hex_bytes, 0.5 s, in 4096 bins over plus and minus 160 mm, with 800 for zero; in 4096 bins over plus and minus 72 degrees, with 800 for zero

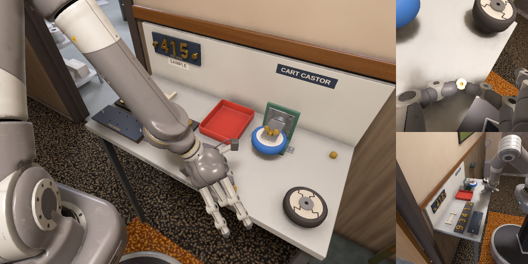R 73 588 341, 57 82 -11, -1 -12 -99, 13, tips 0 -21 157, 30 109 169, 0 16 159, -30 113 166. Base. Camera 597, -3 72 69, 100 4 0

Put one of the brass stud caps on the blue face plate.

81C8097DA80073380AF0980080C7FD8008008008008008008007DA81E800800800
